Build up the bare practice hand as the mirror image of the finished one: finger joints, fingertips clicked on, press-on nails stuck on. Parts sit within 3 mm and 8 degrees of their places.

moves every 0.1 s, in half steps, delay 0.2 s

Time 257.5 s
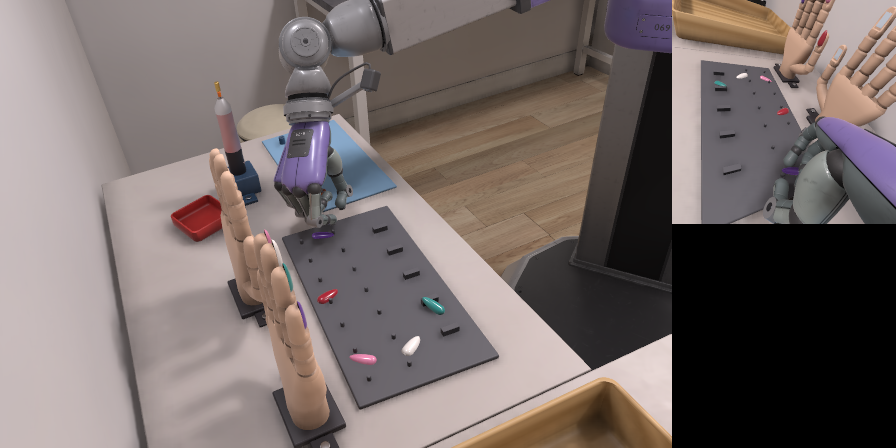C538 R491625412527596498459509409004t518530604i518563605m506536586r491531577l482532570e509571447

Ri500501500m500500501r501500500
Rr500500501
hold
hold
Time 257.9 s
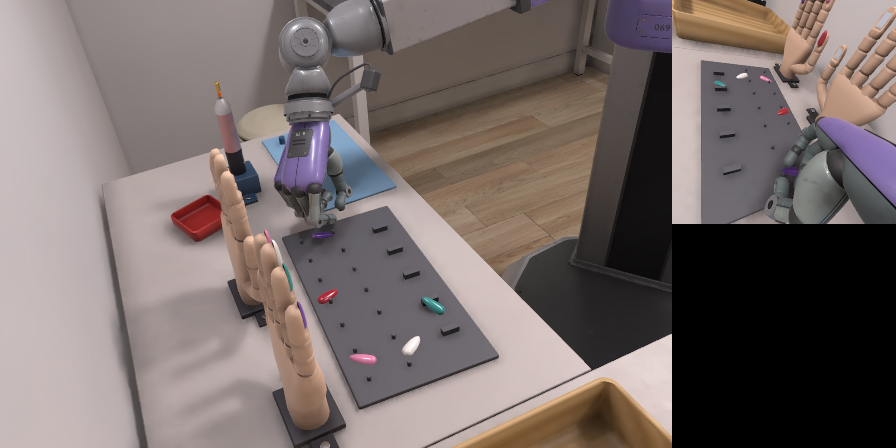C538 R491625412527596498459509409002t518532604i518563604m507536587r492531578l482532570e509571447

hold
hold
hold
hold
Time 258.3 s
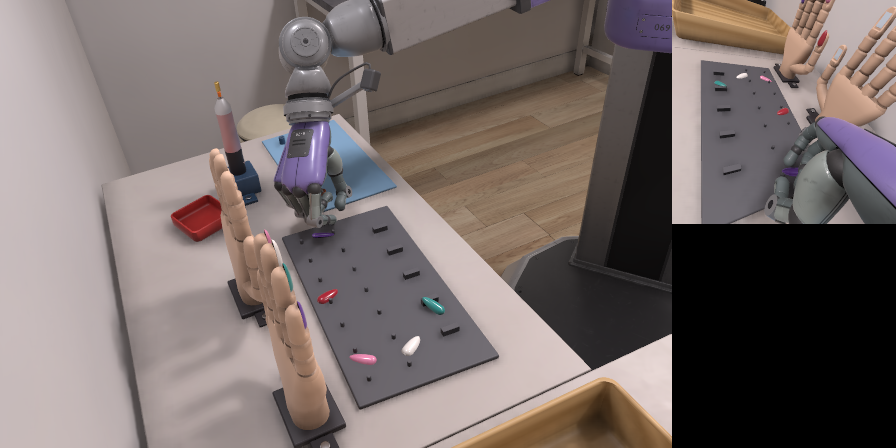C538 R491625412527596498459509409003t518532604i518564605m507536587r492531578l482532570e509571447

hold
hold
hold
hold
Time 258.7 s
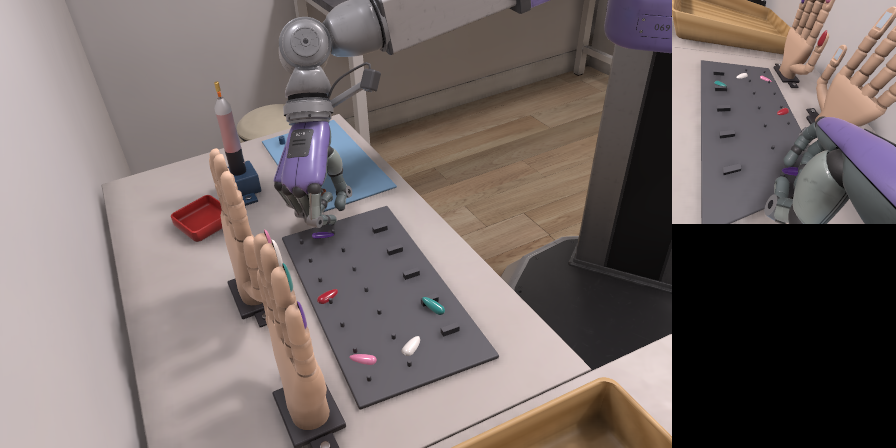C538 R491625412527596498459509409003t518532604i518564605m507536587r492531578l482532570e509571447

hold
hold
hold
R500498500500504500500
